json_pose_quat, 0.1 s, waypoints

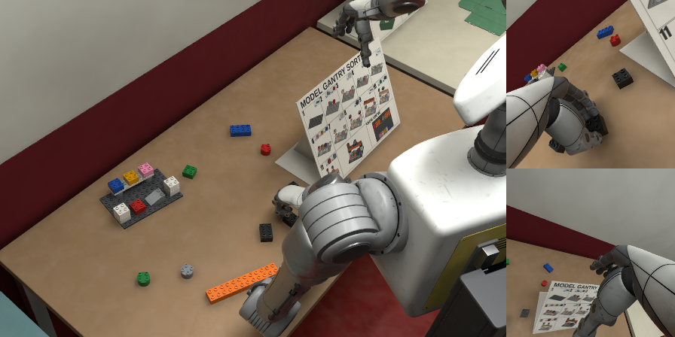R 560 -55 500, 0 0 -100, 100 0 0, 104, tips 9 -10 133, 25 112 135, 7 113 135, -11 113 131. L 477 76 22, 0 0 -100, -87 -49 0, 25, tips 15 -28 134, 28 -68 135, 9 -70 135, -11 -43 65. Base. Camera -386 624 1306, 61 -30 -74, -37 -93 7
{"right": {"position": [0.560, -0.055, 0.500], "rotation": [0.000, -0.707, -0.707, 0.001], "gripper": 0.104, "thumb": [0.009, -0.010, 0.133], "index": [0.025, 0.112, 0.135], "middle": [0.007, 0.113, 0.135], "ring": [-0.011, 0.113, 0.131]}, "left": {"position": [0.477, 0.076, 0.022], "rotation": [0.002, -0.864, 0.504, -0.001], "gripper": 0.025, "thumb": [0.015, -0.028, 0.134], "index": [0.028, -0.068, 0.135], "middle": [0.009, -0.070, 0.135], "ring": [-0.011, -0.043, 0.065]}, "base": [0.000, 0.000, 0.000]}

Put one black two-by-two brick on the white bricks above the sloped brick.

{"left": {"position": [0.490, 0.093, 0.076], "rotation": [0.002, -0.862, 0.507, -0.002], "gripper": 0.010, "thumb": [0.020, -0.070, 0.116], "index": [0.023, -0.046, 0.126], "middle": [0.006, -0.050, 0.126], "ring": [-0.011, -0.045, 0.061]}}
